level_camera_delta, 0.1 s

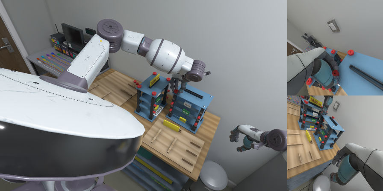R 523 694 415, 0 100 1, -3 -1 100, 31, tips 22 32 153, 33 84 154, 9 83 154. L 246 625 749, 0 100 0, 44 0 -90, 20, tips 22 -36 153, 33 -76 154, 9 -77 155. Base. Camera 890, 3 67 74, 100 -5 0

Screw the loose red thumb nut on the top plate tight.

R499500500500500500499t500500500i500500500m500500500 L499500500500551499482t502478493i499510496m499512495 B500500500
